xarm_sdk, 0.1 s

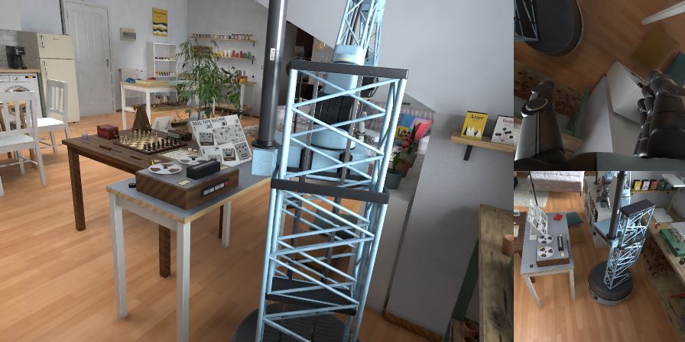R 504 -139 287, 0 0 -100, 99 12 0, 152, tips 0 -92 176, 30 90 178, 0 90 178, -30 90 178. Base. Camera -1067 75 630, 94 14 -33, 17 -98 8
arm.set_servo_cartesian([503.9, -139.5, 287.1, -180.0, 0.0, 96.7])
arm.set_gripper_position(850)
arm.move_thumb(0.0, -92.4, 176.0)
arm.move_index(30.3, 90.2, 178.2)
arm.move_middle(0.0, 90.2, 178.2)
arm.move_ring(-30.3, 90.2, 178.2)
base.move(0.0, 0.0, 0.0)

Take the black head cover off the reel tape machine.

arm.set_servo_cartesian([503.7, -139.3, 287.2, -180.0, 0.0, 96.7])
arm.move_thumb(0.0, -92.3, 176.1)
arm.move_index(30.3, 90.1, 178.2)
arm.move_middle(0.0, 90.1, 178.2)
arm.move_ring(-30.3, 90.1, 178.2)
base.move(6.7, 0.3, 6.3)
